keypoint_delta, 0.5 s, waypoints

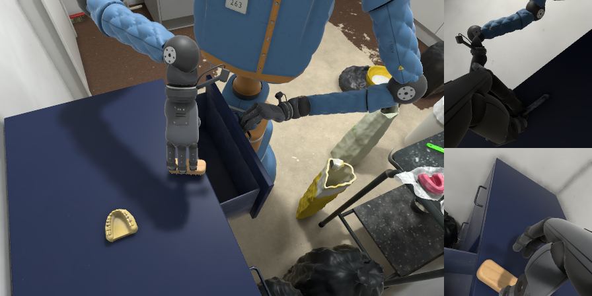R -40 553 332, 0 100 0, -1 0 -100, 58, tips 17 10 124, 27 84 125, 6 84 125, -16 84 121. L 116 725 549, -75 57 -33, 52 82 22, 0, tips 17 -41 121, 24 -52 124, 6 -51 123, -13 -53 121. Camera 1632, 6 85 53, 100 -7 0

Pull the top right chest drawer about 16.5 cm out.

R502500500499499496499499505t500500500i500500500m500500500r500500500 L498501499501501501501501501t506471486i498522489m500509495r500508496
